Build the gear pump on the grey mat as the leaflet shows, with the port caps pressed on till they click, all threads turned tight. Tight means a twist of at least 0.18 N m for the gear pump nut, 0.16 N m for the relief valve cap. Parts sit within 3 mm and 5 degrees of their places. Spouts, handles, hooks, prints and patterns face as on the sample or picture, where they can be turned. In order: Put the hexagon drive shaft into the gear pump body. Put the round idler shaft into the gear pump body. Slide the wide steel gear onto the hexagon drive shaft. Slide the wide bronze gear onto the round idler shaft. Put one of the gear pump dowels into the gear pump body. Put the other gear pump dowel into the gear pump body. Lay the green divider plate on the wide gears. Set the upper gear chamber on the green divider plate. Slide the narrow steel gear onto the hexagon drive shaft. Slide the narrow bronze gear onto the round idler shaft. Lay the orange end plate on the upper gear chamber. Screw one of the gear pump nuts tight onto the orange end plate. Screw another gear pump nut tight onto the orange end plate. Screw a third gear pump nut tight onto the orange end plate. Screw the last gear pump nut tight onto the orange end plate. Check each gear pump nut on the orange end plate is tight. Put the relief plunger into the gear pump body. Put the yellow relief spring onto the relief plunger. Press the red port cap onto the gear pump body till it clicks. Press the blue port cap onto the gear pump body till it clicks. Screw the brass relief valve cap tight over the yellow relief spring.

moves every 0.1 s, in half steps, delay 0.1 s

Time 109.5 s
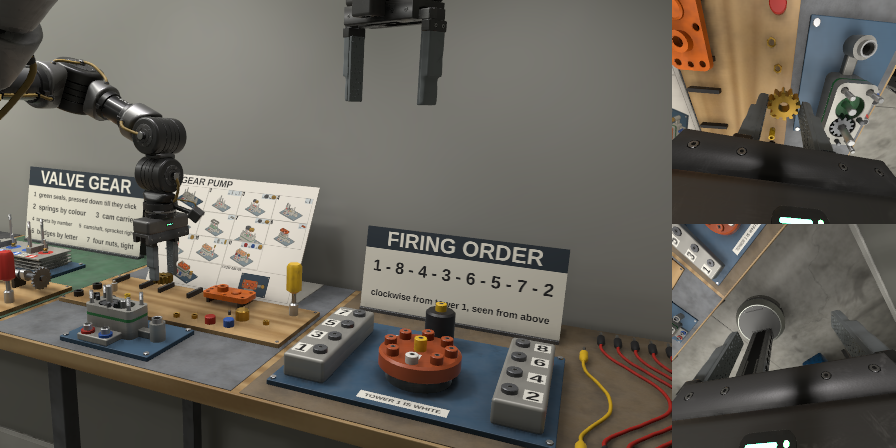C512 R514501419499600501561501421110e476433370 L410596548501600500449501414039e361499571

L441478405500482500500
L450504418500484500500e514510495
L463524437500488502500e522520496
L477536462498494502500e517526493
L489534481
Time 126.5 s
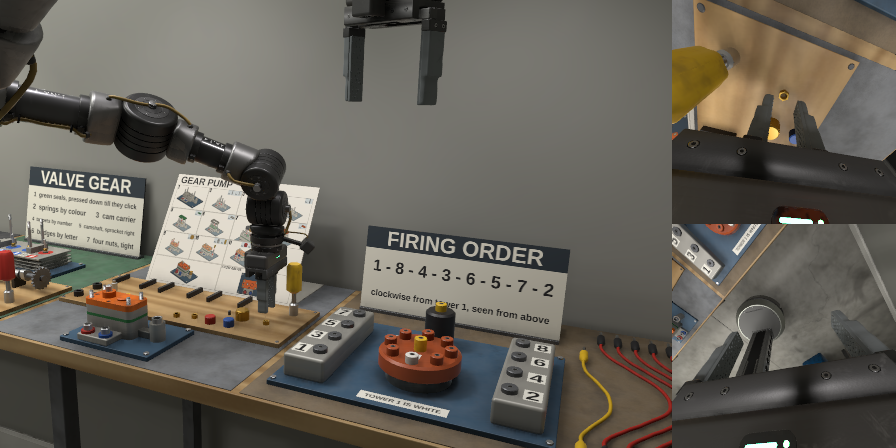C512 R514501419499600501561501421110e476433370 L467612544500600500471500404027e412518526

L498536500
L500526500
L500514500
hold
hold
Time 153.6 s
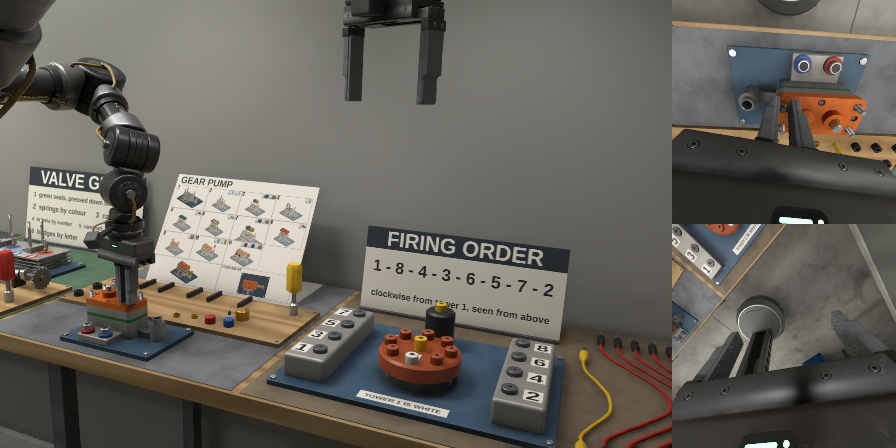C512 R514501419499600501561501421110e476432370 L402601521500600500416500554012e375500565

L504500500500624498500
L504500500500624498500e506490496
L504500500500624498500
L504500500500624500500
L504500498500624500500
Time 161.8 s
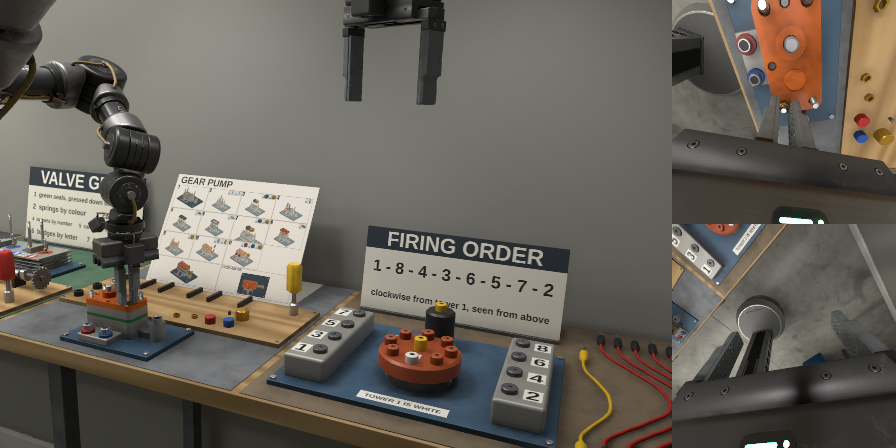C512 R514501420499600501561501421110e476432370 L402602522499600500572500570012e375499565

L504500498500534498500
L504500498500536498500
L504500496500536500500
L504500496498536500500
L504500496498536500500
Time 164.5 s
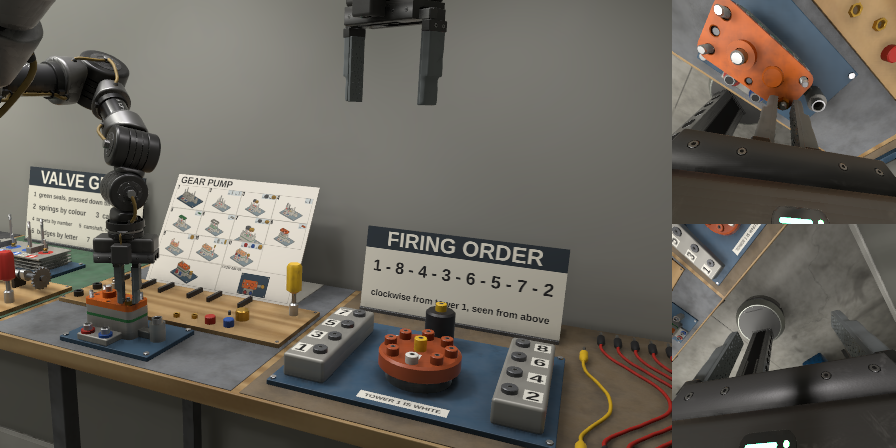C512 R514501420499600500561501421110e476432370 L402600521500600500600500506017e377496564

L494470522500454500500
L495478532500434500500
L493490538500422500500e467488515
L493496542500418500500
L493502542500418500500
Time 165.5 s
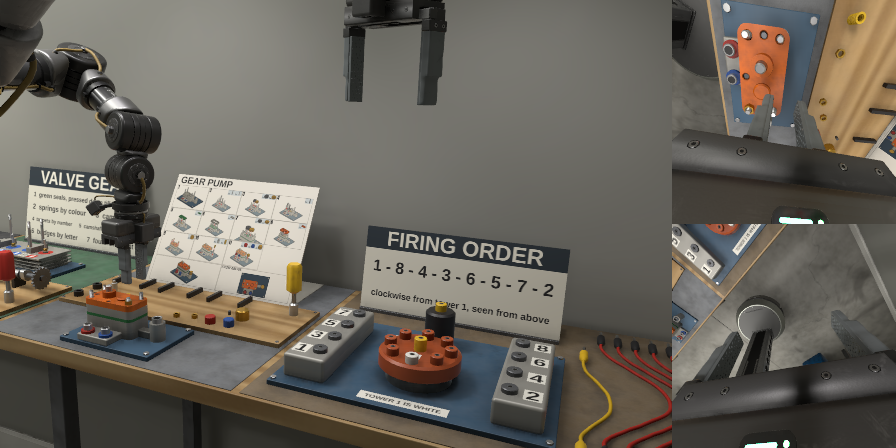C512 R514501419499600501561501421110e476432370 L400595535500600500549500587027e362493571

L495516540500418500500e475512508
L493516538500418500500
L493518540500416500500
L493520540502416500500
L495522540502418500500
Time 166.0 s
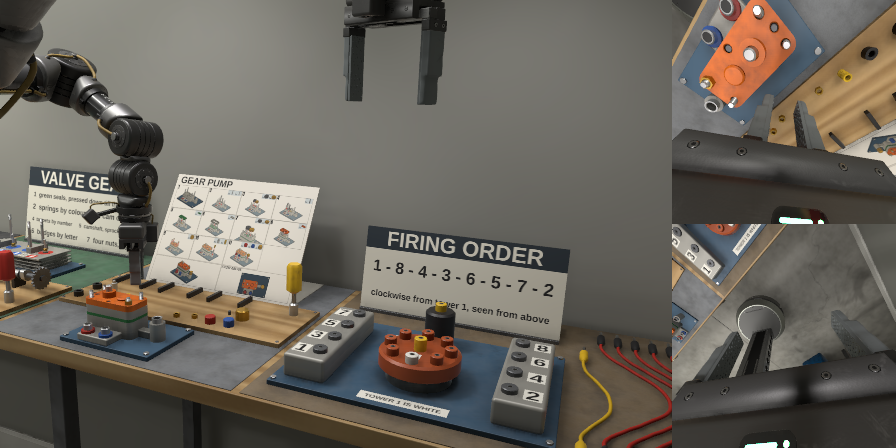C512 R514501419499600501561501421110e476432370 L399599545500600499476500597027e355496573

L495526540500418500500
L495528540500418500500e482522505
L493532540500416500500e480524504
L493534538502422500500e486522503
L493538534500430500500
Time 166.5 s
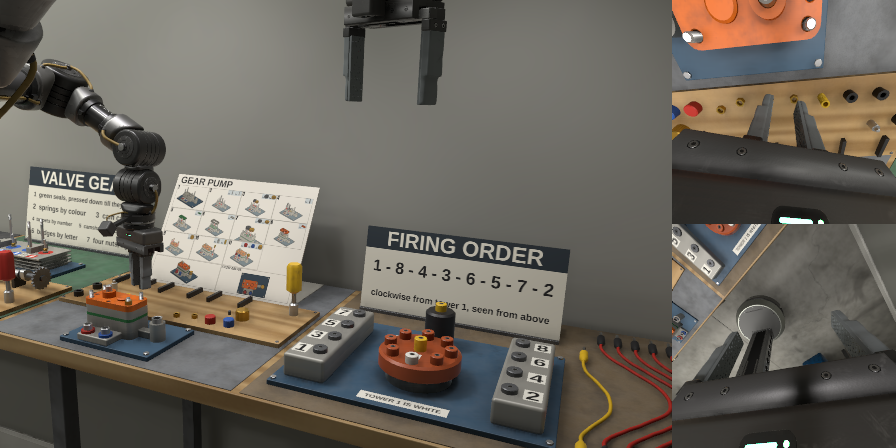C512 R514501420499600501561501421110e476432370 L397605555500600500420500561027e351502574

L496538526500448500500
L497536516500466500500
L499526508502482500500
L500514502
hold
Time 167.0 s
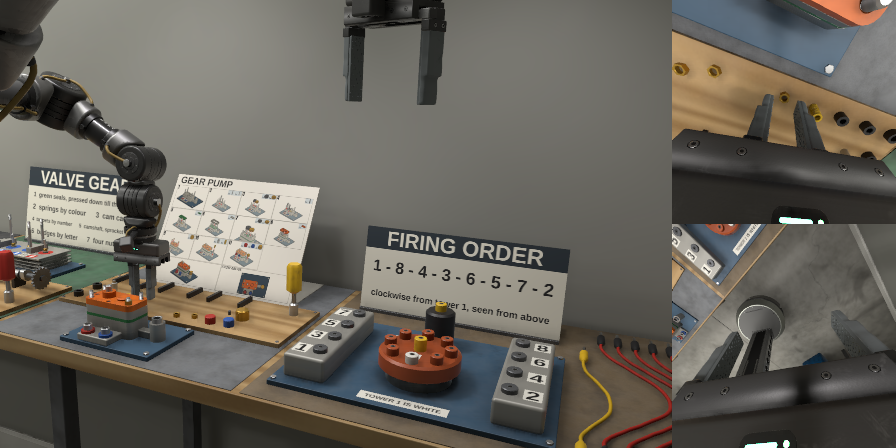C512 R514501420499600500561501421110e475433370 L396613560500600500403500525027e349508574

hold
hold
hold
L498512500
L498522500
L498528500
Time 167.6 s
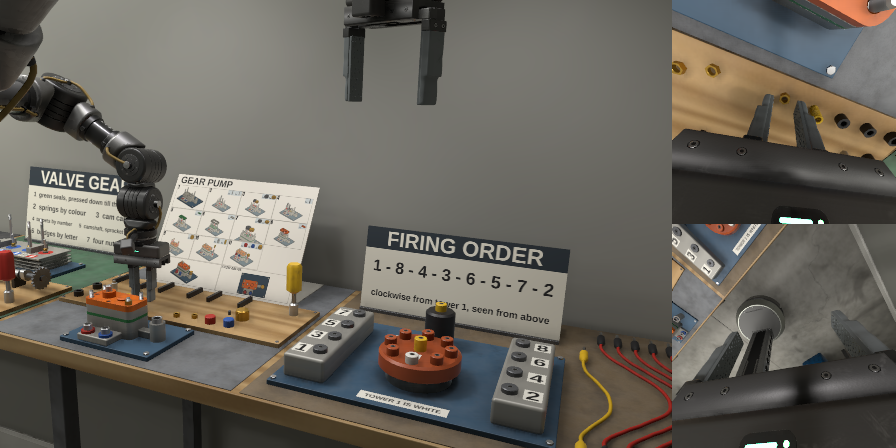C512 R514501420499600501561501421110e476433370 L396614560500600500403500524027e349509574

L500522500
L500514500
hold
hold
L500500500500500500473
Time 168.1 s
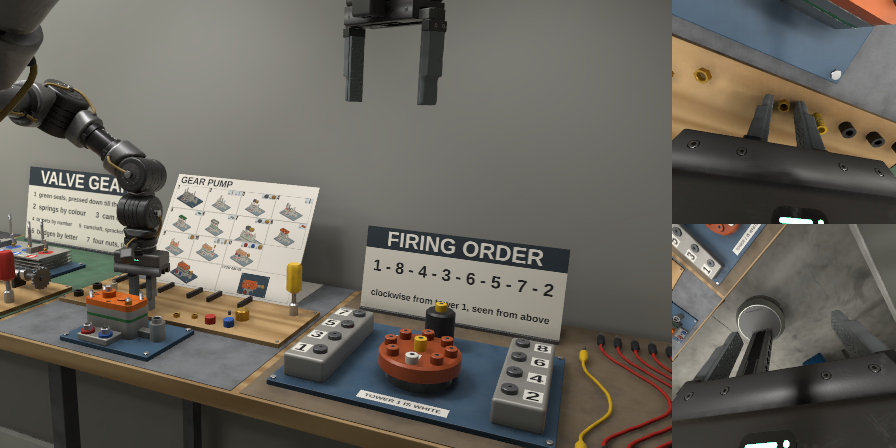C512 R514501420499600501561501421110e476433370 L396619560500600500403500524027e350512574

hold
hold
hold
hold
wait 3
L498484498500496500500
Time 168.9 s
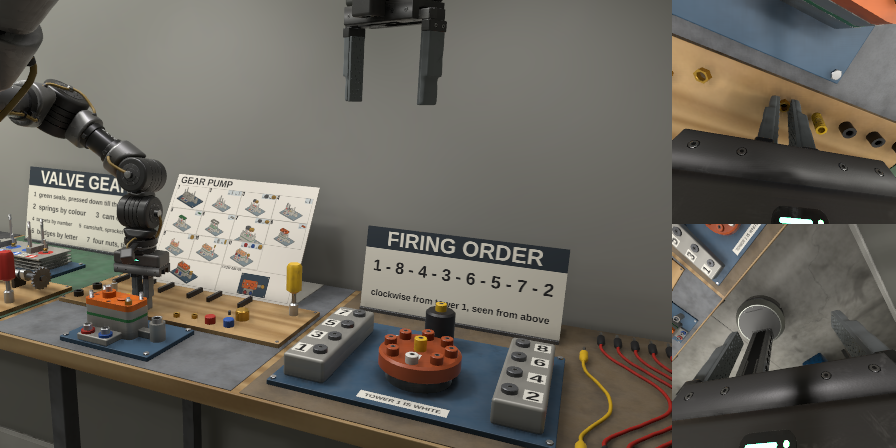C512 R514501420499600501561501421110e476433370 L396619560500600500403500525012e350512574

L496466496500488500500
L493444487500466498500
L490434479500442500500e479466506
L486434475500424500500e477466506
L484444473498416500500e482470505
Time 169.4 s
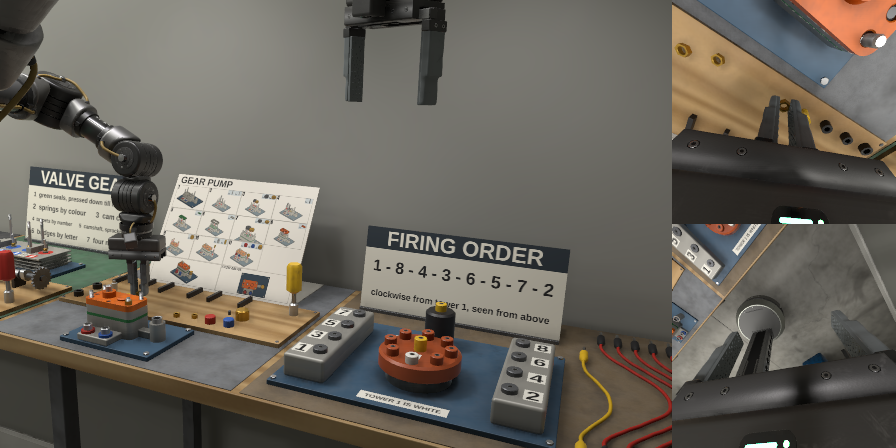C512 R514501420499600500561501421110e476433370 L395609558500600500400500499012e347507575

L484456471498412500500e480482504
L484462471500412500500e486488503
L484466471500410502500e488490503
L482470471500410502500e494490502
L484474471498410500500e492492501
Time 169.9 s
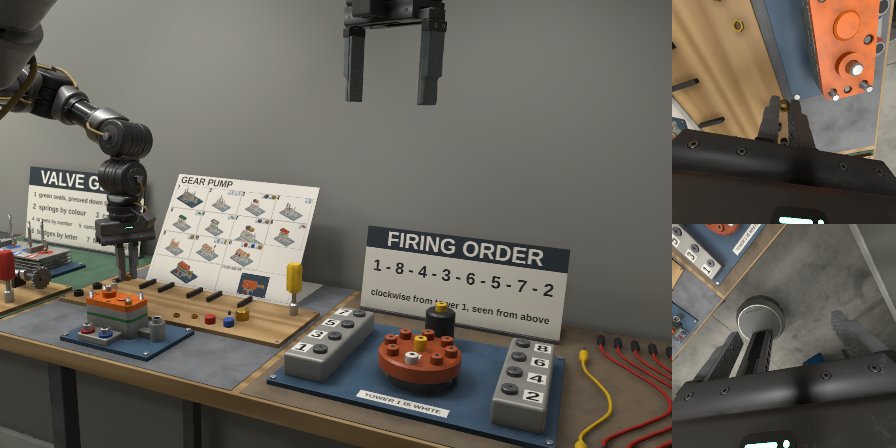C512 R514501420499600500561501421110e476432370 L391599551500600500425500434012e343503576

L484476471500410500500e494492502
L484480471500412500500e496492502
L484484471500412500500
L484488471500410500500e504492500
Re502500498 L484492471498412500500e508482499
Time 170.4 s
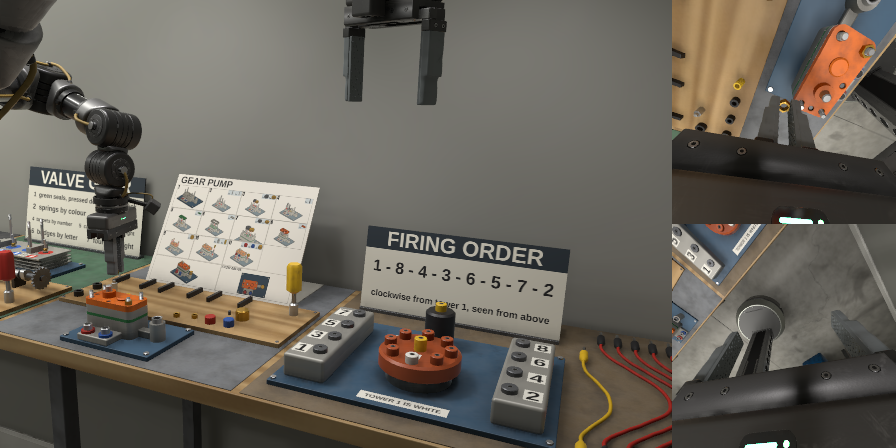C512 R514501420499600501561501421110e476432370 L387594544501600500487501401012e342501576

L484500473498420500500e510486497
L486508475498430500500e508498499
L489516483500448500500
L495520490500466500500
L496518496
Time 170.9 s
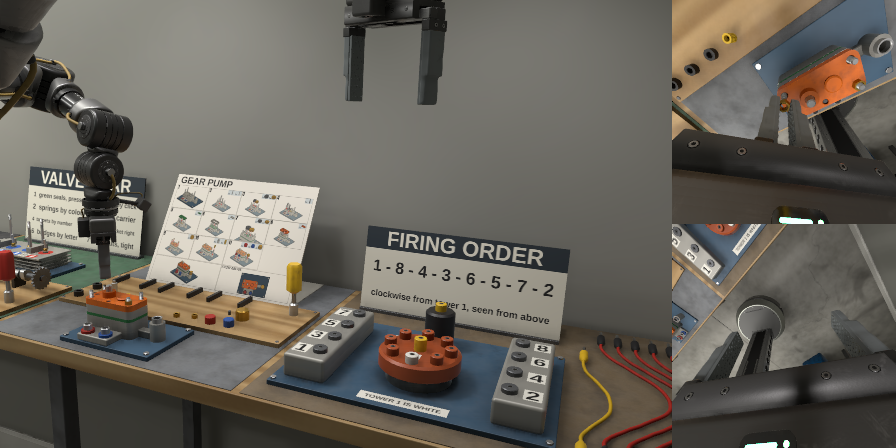C512 R514501419499600501561501421110e476432370 L384595539500600500542500409012e343500576

L500508498500494500500
hold
hold
hold
L498502502
L500506502
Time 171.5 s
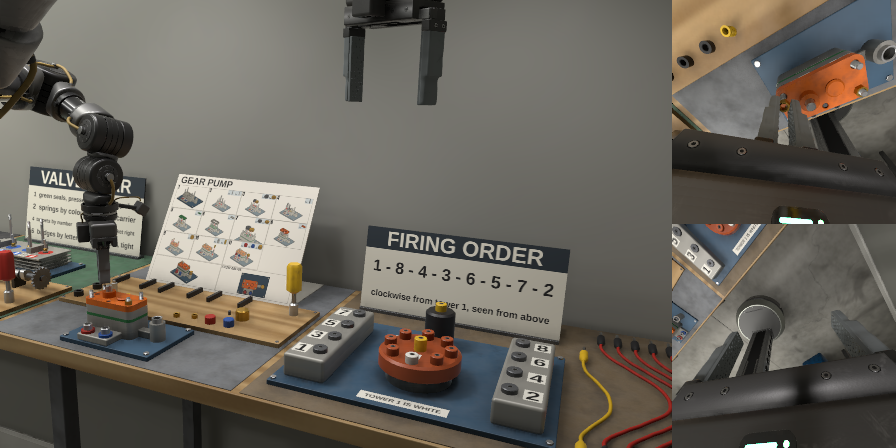C512 R514501419499600501561501421110e476432370 L384597538500600500546500411012e344501575

L500508502
L500510500
L500512500
L500512500
L500512500
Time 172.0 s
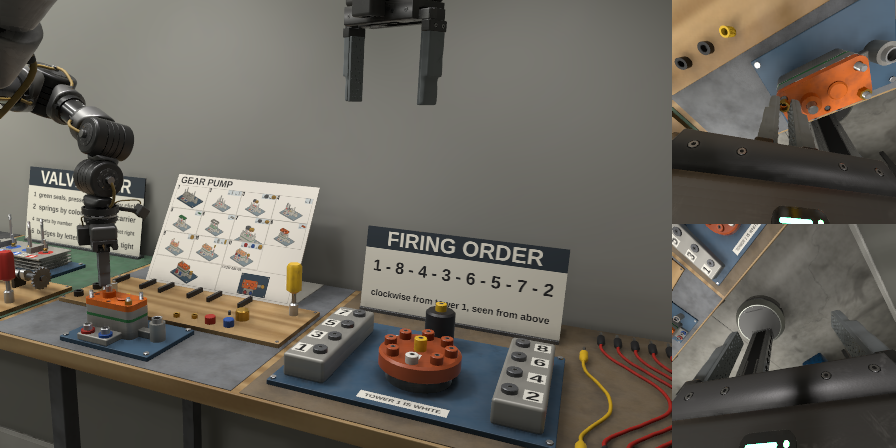C512 R514501420499600501561501421110e476432370 L384599539500600500546500411012e344503575

L500512500
L500510500
L500500500
hold
hold
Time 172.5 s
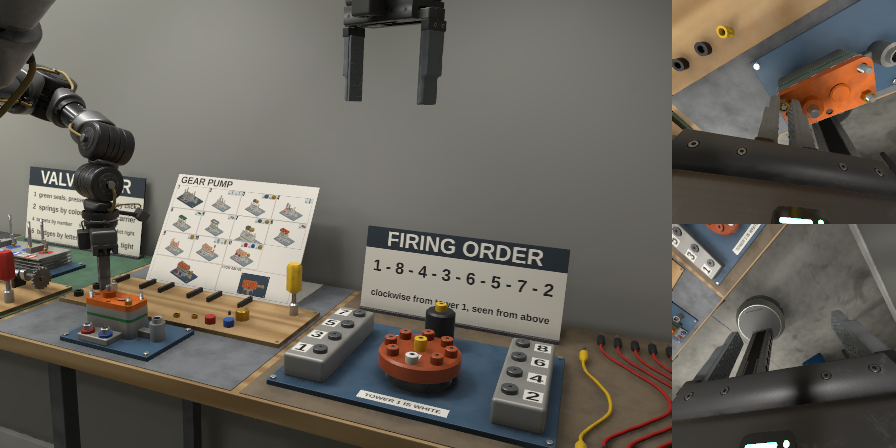C512 R514501419499600501561501421110e476432370 L384600539500600500546500411012e344504575

hold
hold
hold
L500500500500506500504
L500500500500542500500
L500500500500582500500
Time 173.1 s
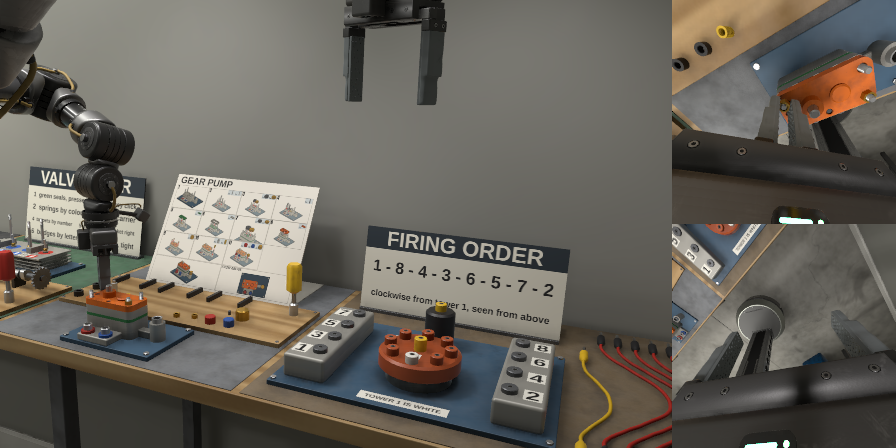C512 R514501419499600501561501421110e476432370 L384600539500600500545500411012e344504575

L500500500500610500500
L500500500500618500500e502494500
L500500500500620500500
L500500500500618500500
L500500500500618500500
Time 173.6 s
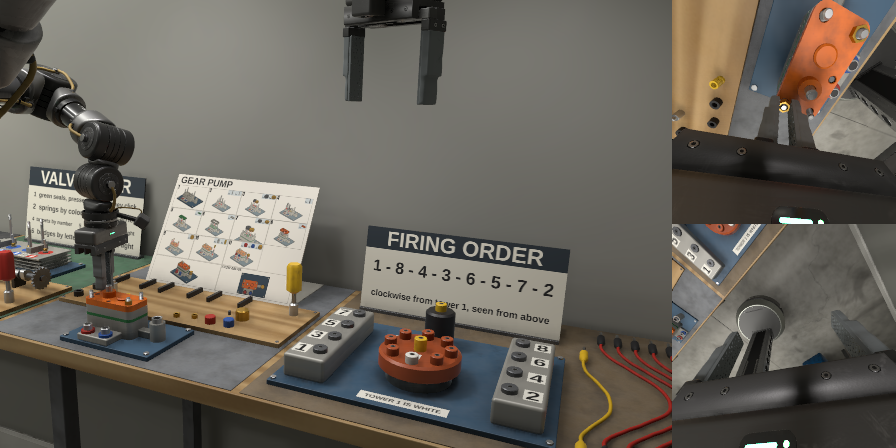C512 R514501419499600501561501421110e476432370 L384600539500600500467500405012e344504575

L500500500500618500500e504496498
L500500500500620500500
L500500500500620500500
L500500500500618500500e502496500
L500500500500618500500
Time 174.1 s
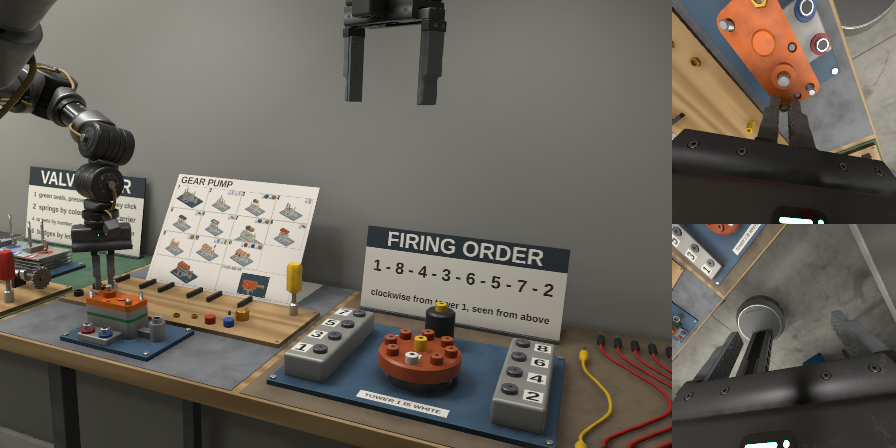C512 R514501419499600501561501421110e476433370 L384600539500600500404500472012e344503575

L500500500500618500500
L500500500500620500500e504496498
L500500500500618500500
L500500500500620500500
L500500500500618500500e502498500
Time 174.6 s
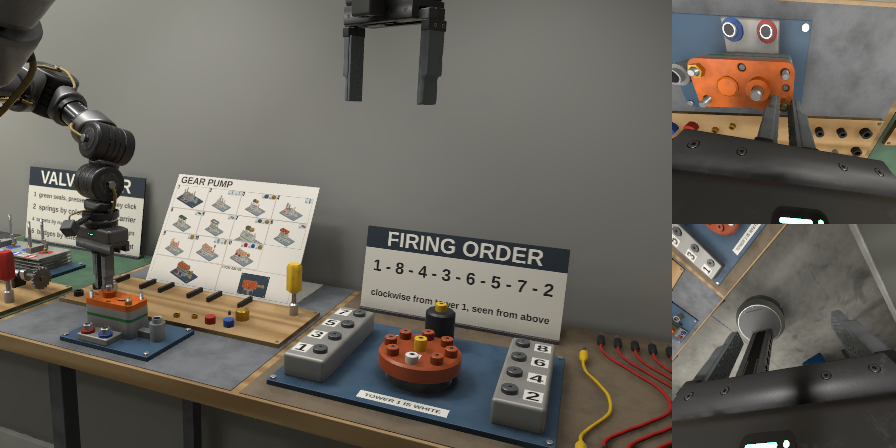C512 R514501420499600501561501421110e476432370 L384600539500600500422500563012e345502575

L500500500500618500500
L500500500500618500500e504494500
L500500500500618500500
L500500500500620500500
L500500500500618500500e502494500
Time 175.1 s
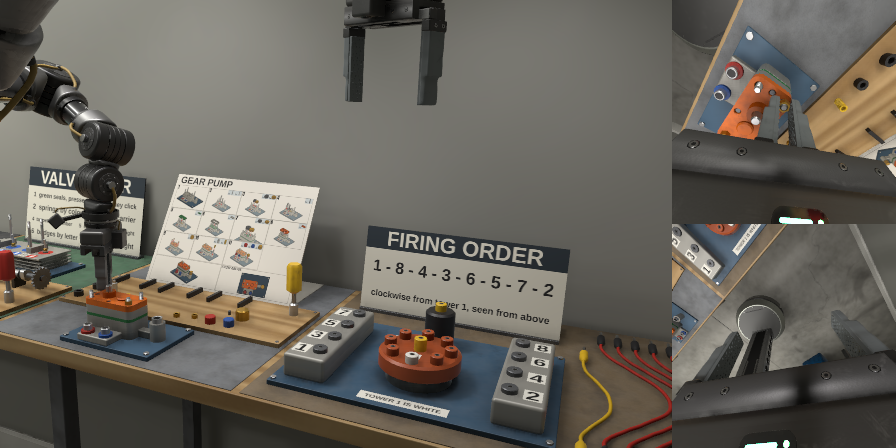C512 R514501420499600500561501421110e476433370 L384601539500600500507500600012e346502575

L500500500500618500500
L500500500500618500500
L500500500498620500500
Re500500500 L500500500498620500500e500496500
L500500500500620500500
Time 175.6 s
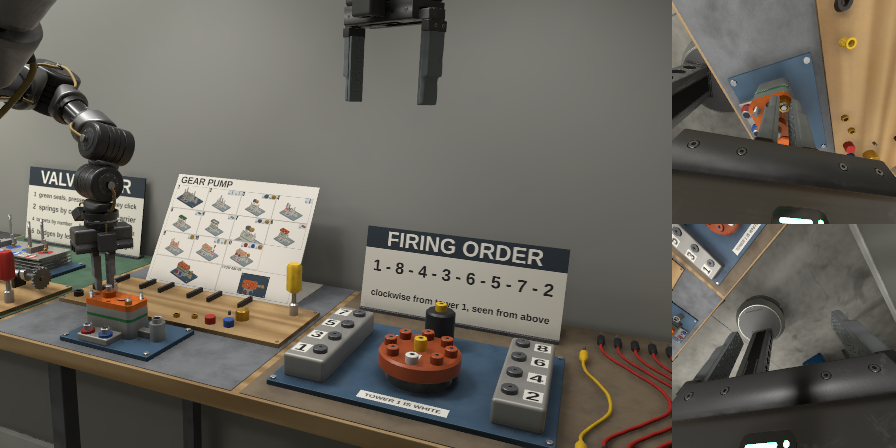C512 R514501419499600501561501421110e476432370 L384601539500600501580500560012e346501575

L500500500500612500500
L500500500500576500500
L500500500500536500500
hold
hold
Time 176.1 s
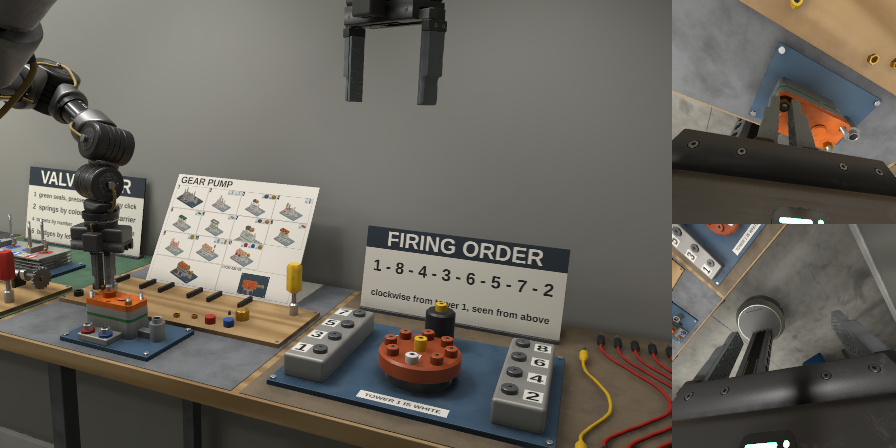C512 R514501419499600501561501421110e476432370 L384601539500600500599500483012e346501575

hold
L500492500500500500510
L500486500500494500505
L500484500500456500500e502486500
L500486498500412500500e502488500
L498496498500384500500e502498500
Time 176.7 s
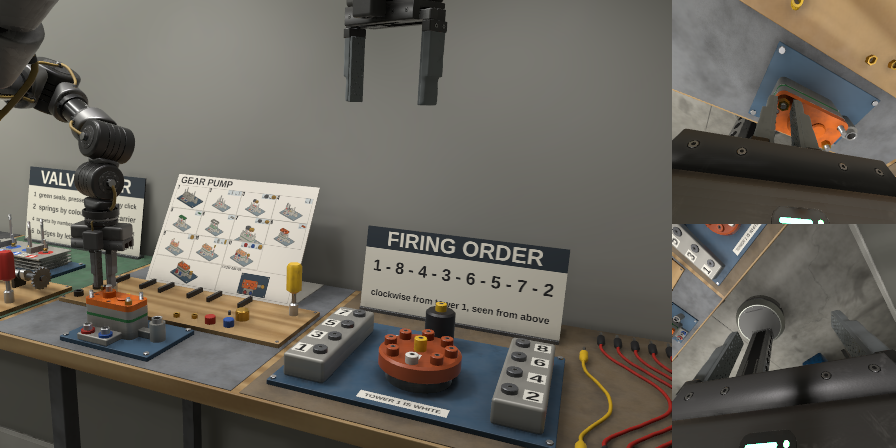C512 R514501420499600500561501421110e476432370 L384599539500600500600500491017e346499575

L498500498500378500500
L500502502500376500500
L500500502500374500500e500502500
L500500500500374500500
L500498498500376500500
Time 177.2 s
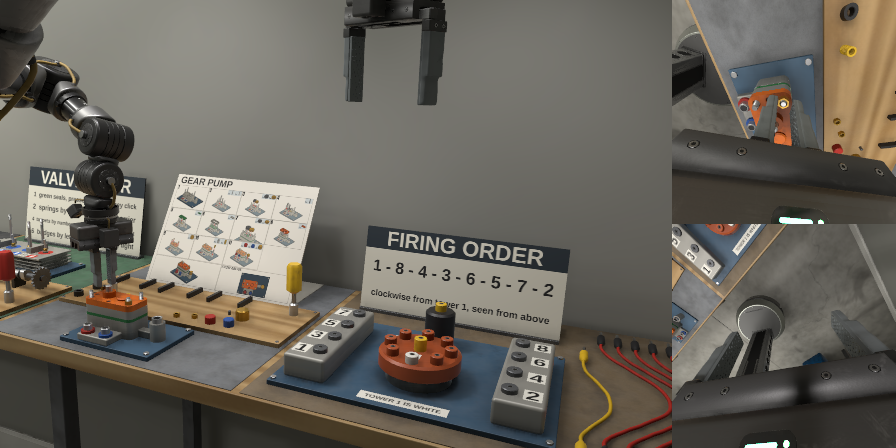C512 R514501420499600500561501421110e476433370 L384599539500600500564500577017e345500575

L500500498500376500500e500502502
L500500500500376500500
L500500500500374500500
L500500500500376500500e500502502
L500500500500374500500
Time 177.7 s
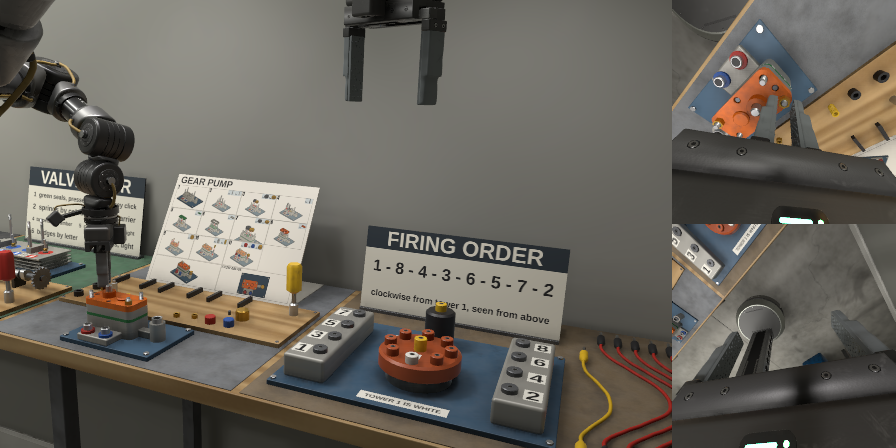C512 R514501419499600501561501421110e476432370 L384598539500600500479500598017e345500575

L500500500500376500500
L500498500500376500500e498500502
L498500500500376500500
L498500500500376500500
L500500500500374500500
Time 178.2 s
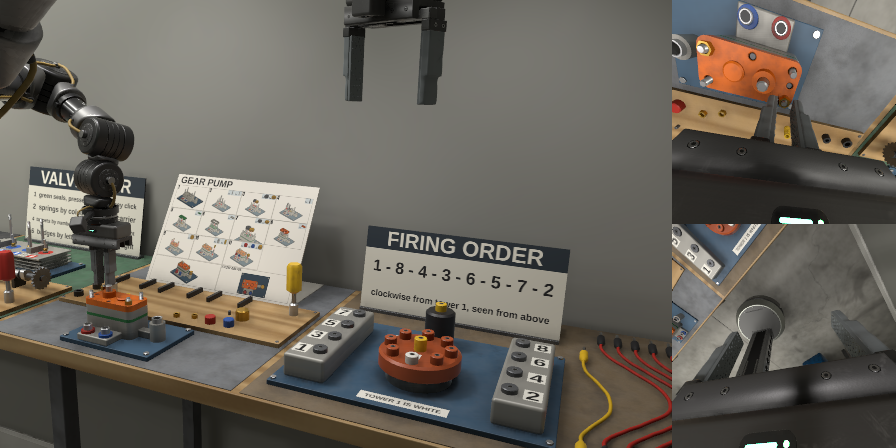C512 R514501420499600501561501421110e476432370 L384598539500600500403500525017e345501575

L500500500500374500500e504498498
L500500500500376500500
L500500500500376500500
L500500500500376502500
L500500500500374500500
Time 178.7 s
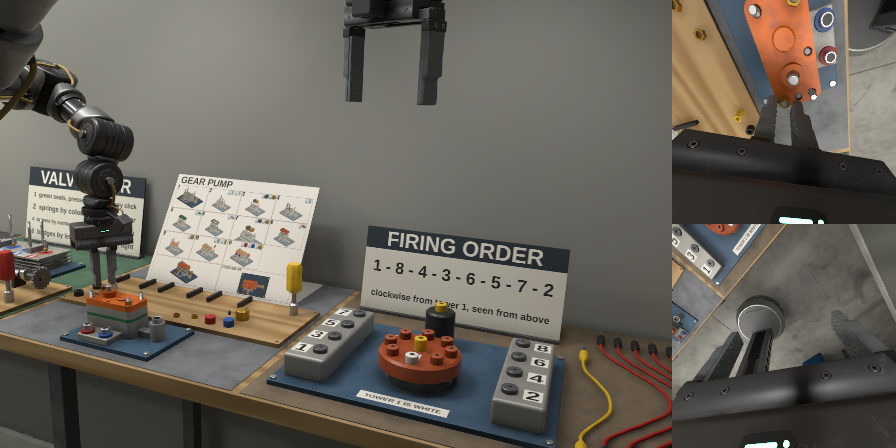C512 R514501420499600501561501421110e476433370 L384599539501600500421500439017e344501575

L500500500500376500500e500498502
L498500500500376500500
L500500500500382500500
L500508498500418500500
L500514500
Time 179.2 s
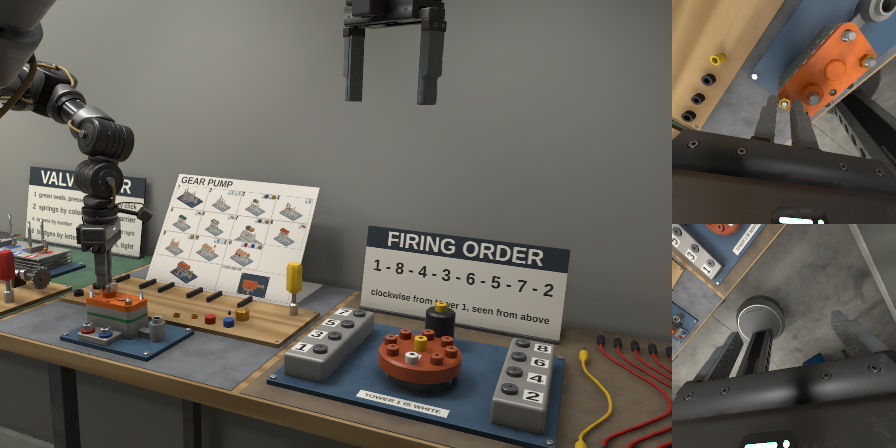C512 R514501420499600501561501421110e476432370 L384599539500600500518500402017e344502575

hold
L500506500
hold
L500500498500500500491
L500500500
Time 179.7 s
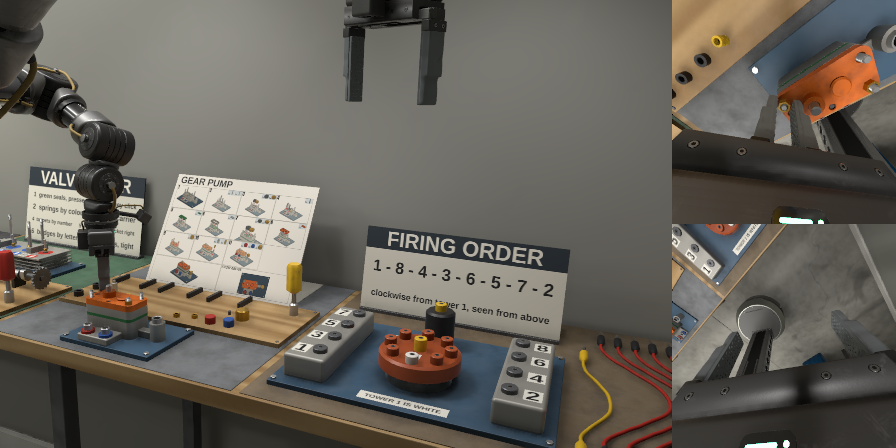C512 R514501420499600500561501421110e476432370 L384601539500600500534500406017e344504575

hold
hold
L500500500500508500500
L500500500500544500495
L500500500500588500504e502496500
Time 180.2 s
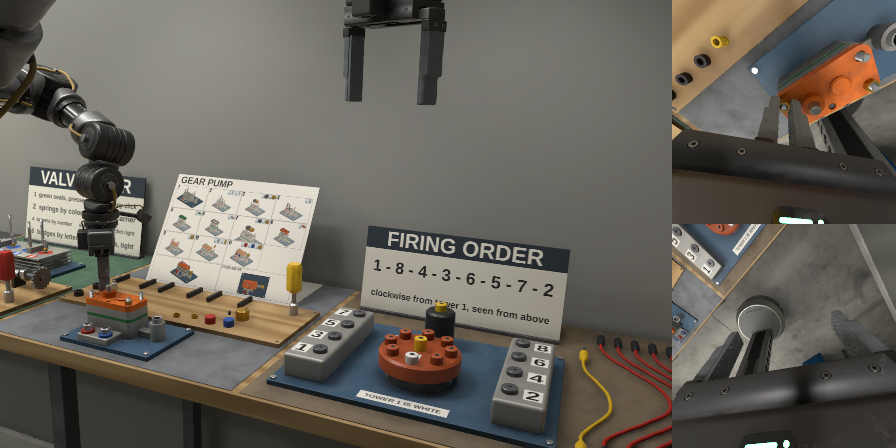C512 R514501419499600501561501421110e476432370 L384601539500600500531500405012e344504575

L500500500500616500500
L500500500500622500500
L500500500500624500500e502494500
L500500500500624500500
L500500500500624500500
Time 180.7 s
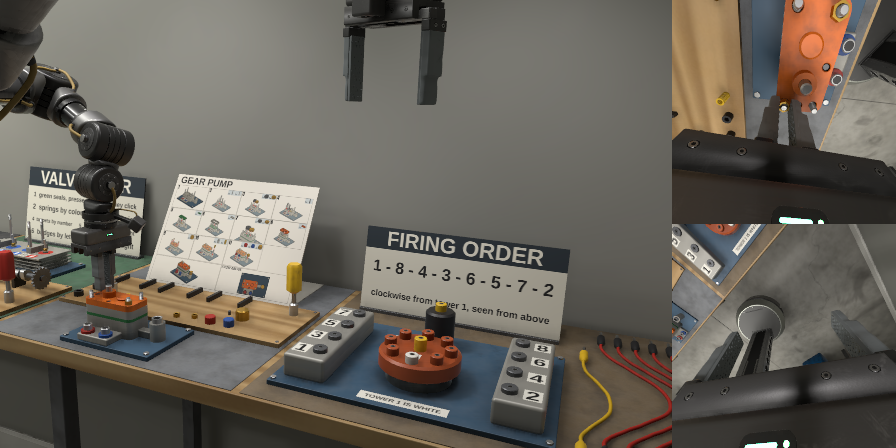C512 R514501420499600500561501421110e476433370 L384601539500600500443500418012e345503575

L500500500500624500500e502494500
L500500500500626500500
L500500500500626500500
L500500500500626500500
L500500500500624500500e502496500
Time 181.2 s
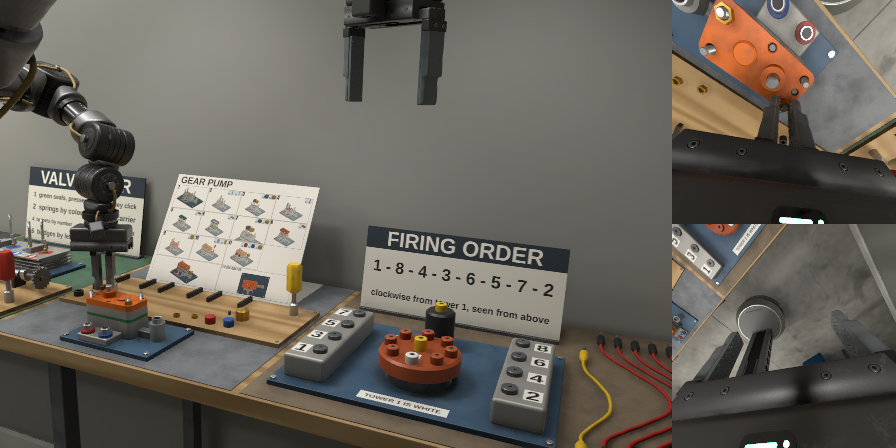C512 R514501419499600501561501421110e476432370 L384601539500600500400500505012e345502575

L500500500500624500500
L500500500500624500500
L500500500500624500500e502494500
L500500500500624500500
L500500500500624500500
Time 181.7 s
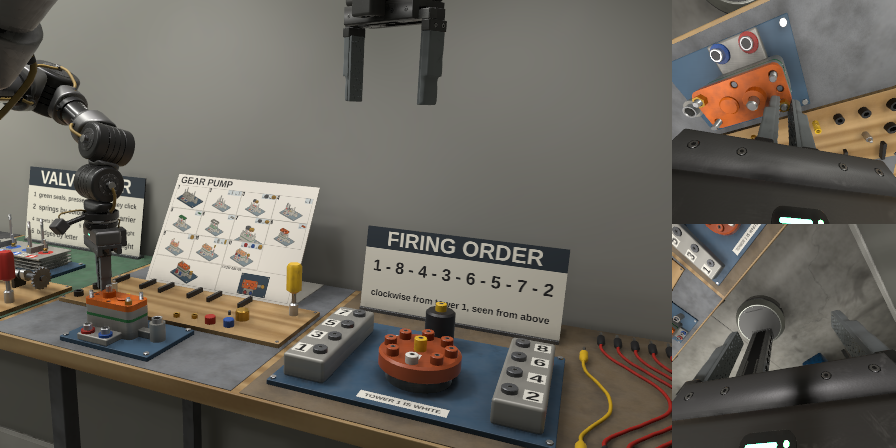C512 R514501420499600500561501421110e476433370 L384601539500600500450500587012e345502575

L500500500500626500500e502496502
L500500500500626500500
L500500500500626500500
L500502500500624500500e504494500
L500502500500622500500
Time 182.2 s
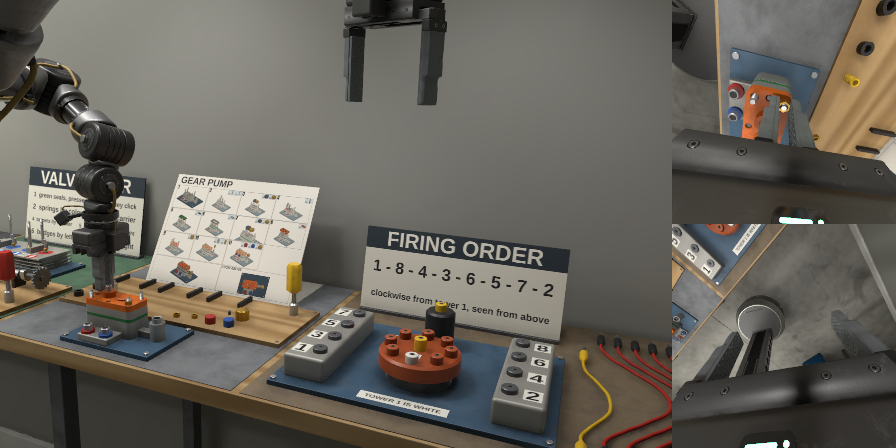C512 R514501420499600501561501421110e476433370 L384601539500600500538500592012e346501575

L500502500500624500500
L500502500500626500500
L500502500500624500500
L500502500500618500500e506494500
L500502500500580500500
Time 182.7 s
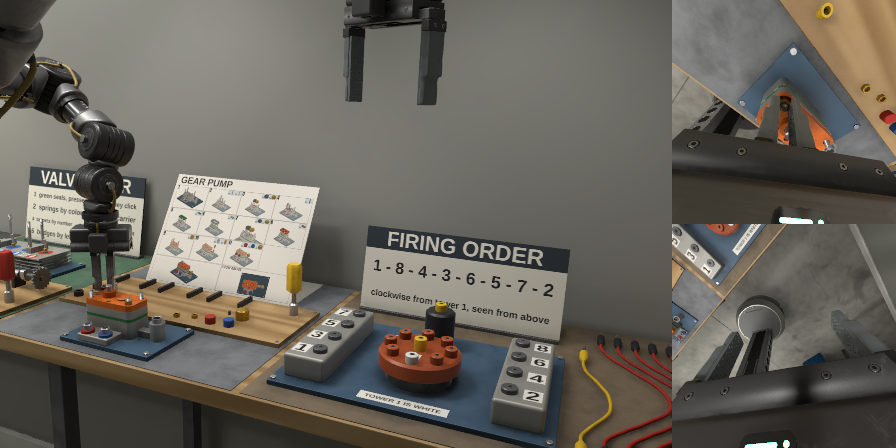C512 R514501419499600501561501421110e476432370 L384601539500600500598500518012e346500575

L500500500500538500500
hold
hold
hold
L500492500500500500510
L500484500500492500505
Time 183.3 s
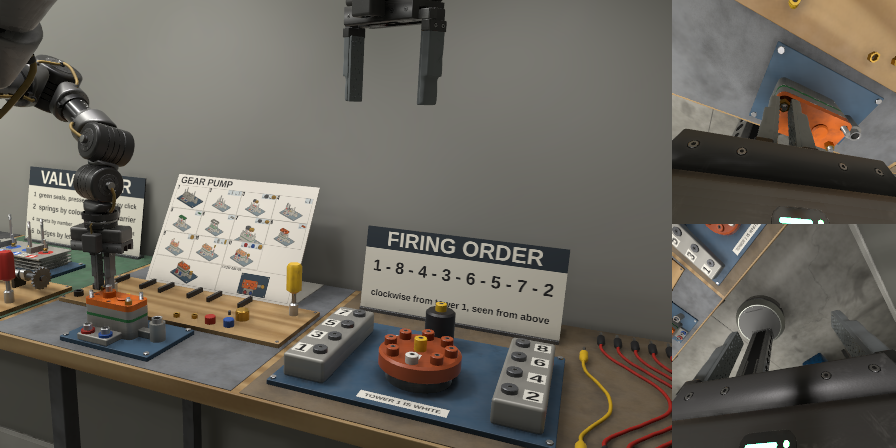C512 R514501420499600501561501421110e476433370 L384601539500600500598500482012e347499575

L500482500500454500500
L500484500500412500500
L498494498500384500500
L498500500500376500500e502502500
L500500500500376500500
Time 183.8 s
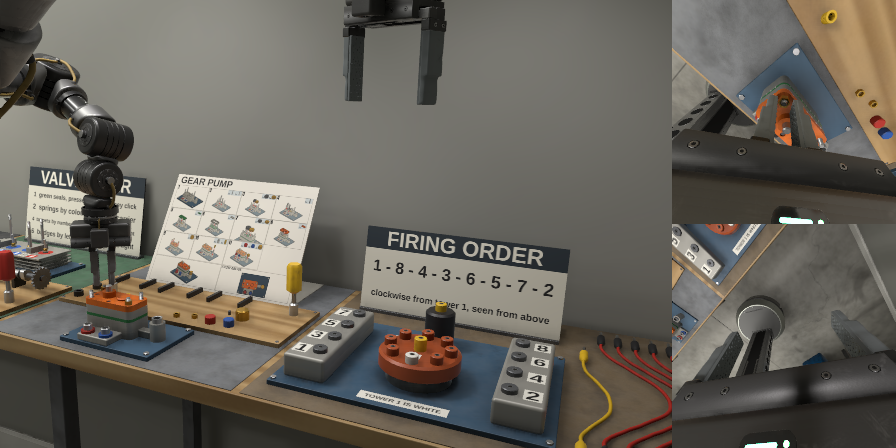C512 R514501419499600501561501421110e476432370 L384598539500600500593500537017e346498575

L502502500500376500500
L500500500500376500500
L498500500500376500500e500502500
L498500500500376500500
L500500500500374500500
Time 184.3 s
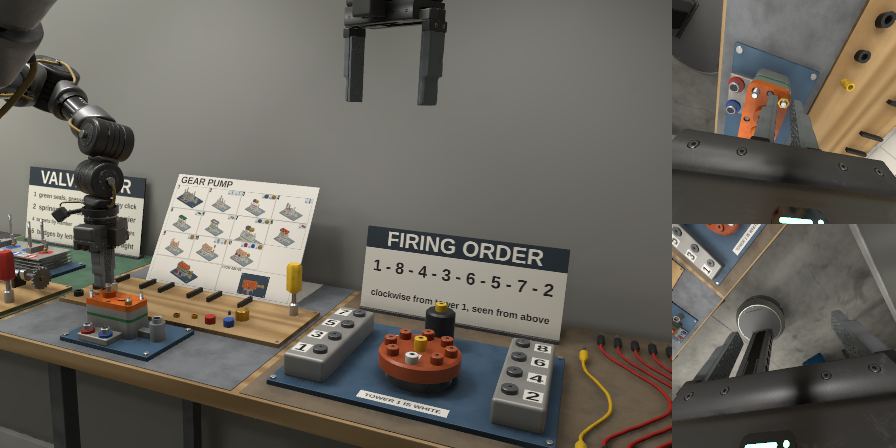C512 R514501420499600501561501421110e476432370 L384599539500600500519500598017e346499575

L500500500500376500500e500502500
L500500500500376500500
L500500500500376500500
L500500498500374500500e502502500
L500500500500376500500
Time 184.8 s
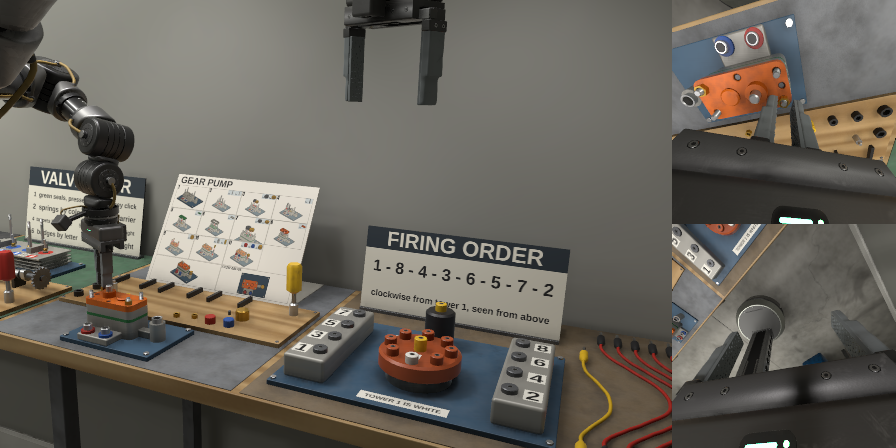C512 R514501420499600500561501421110e476432370 L384599539500600500434500575017e345500575

L500500500500376500500
L500498500500376500500
L500500500500374500500e500502500
L500500500500374500500
L500500500500374500500
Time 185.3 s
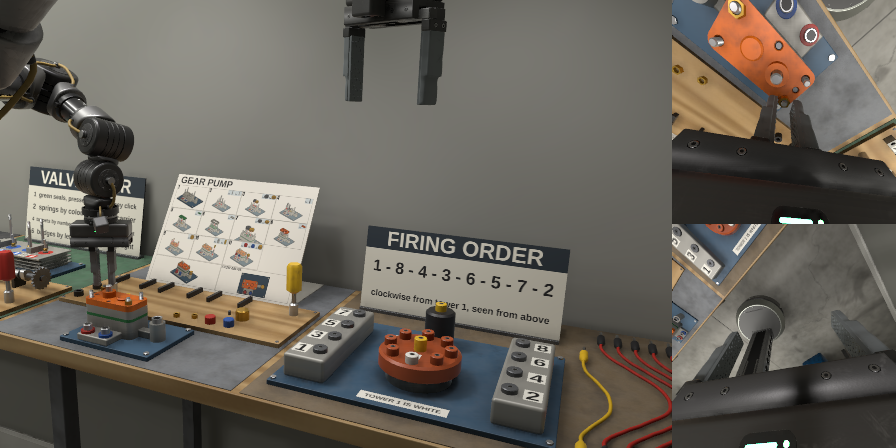C512 R514501420499600500561501421110e476433370 L384599539500600500403500475017e345501575

L500500498500376500500e502500500
L500500500500376500500
L500500500500376500500
L500500500500376500500
L498500500500376500500e500502500
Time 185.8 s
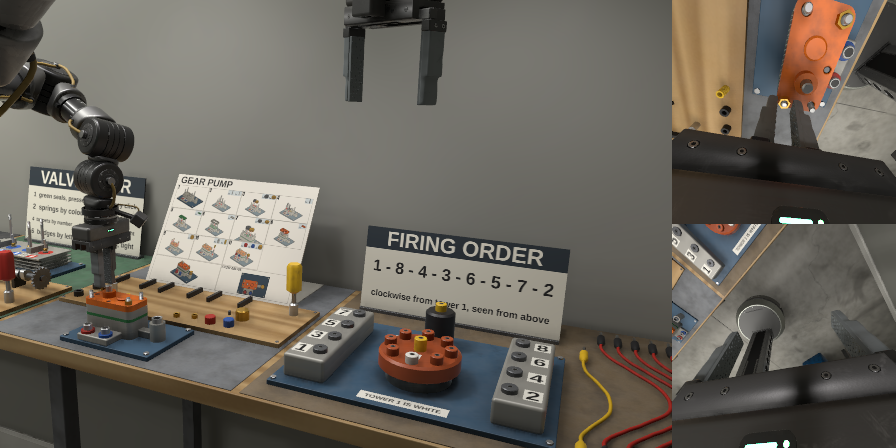C512 R514501420499600501561501421110e476432370 L384599539500600500469500405017e345501575

L500500500500382500500
L500508500500420500500
L500516500
L498516500500492500500
hold
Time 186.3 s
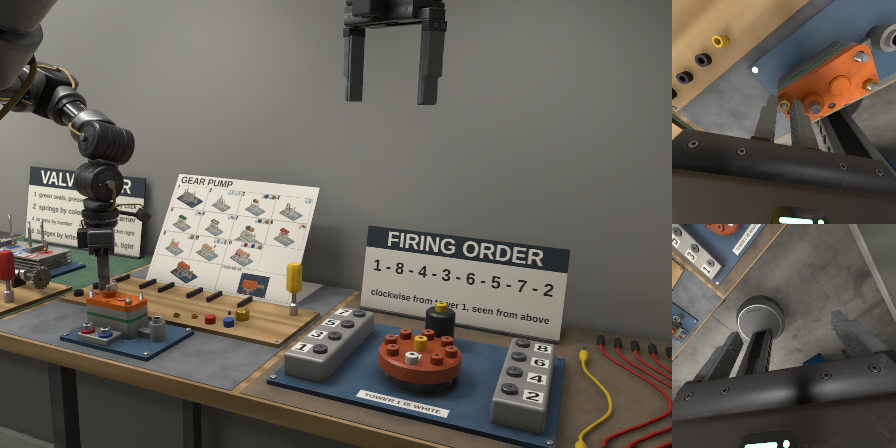C512 R514501419499600501561501421110e476433370 L384601539500600500534500406017e345503575

hold
L500500498500500500491
hold
hold
hold
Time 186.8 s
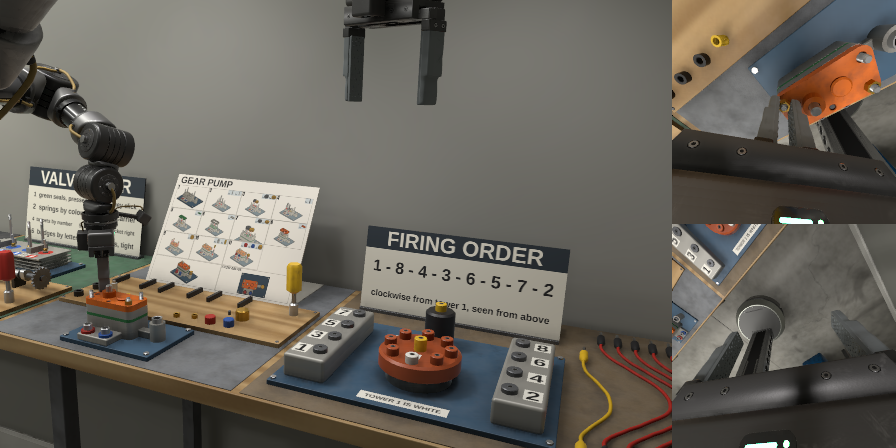C512 R514501420499600501561501421110e476433370 L384601539500600500534500406013e345503575

L500500500500508500500
L500500500500544500495
L500500500500588500504e500494502
L500500500500616500500
L500500500500624500500
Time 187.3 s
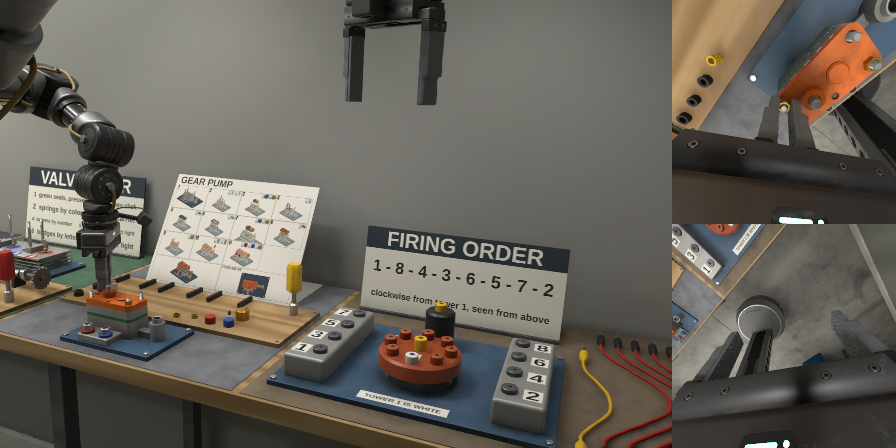C512 R514501420499600501561501421110e476433370 L384601539500600500500500400012e345503575

L500500500500626500500e502494498
L500500500500624500500
L500500500500624502500
L500500500500624502500
L500500500500626500500e504494498
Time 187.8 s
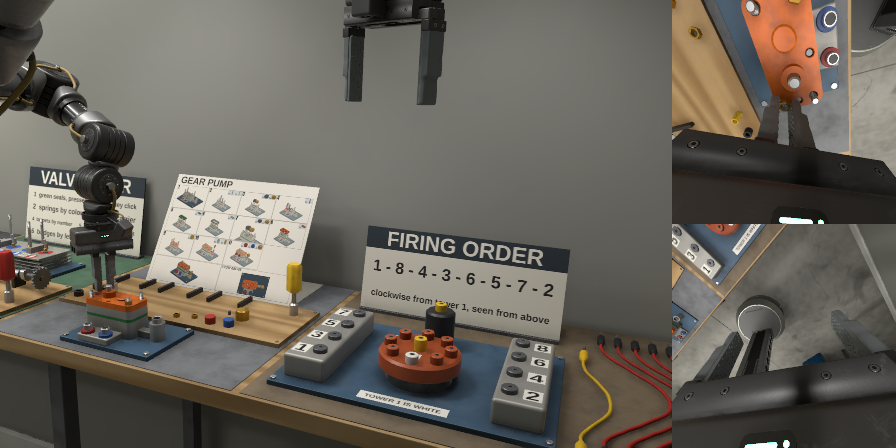C512 R514501419499600501561501421110e476432370 L384601539500600500415500447012e345502575

L500500500500624500500
L500500500500624500500
L500500500500626500500
L500500500500626500500e502496500
L500500500500624500500
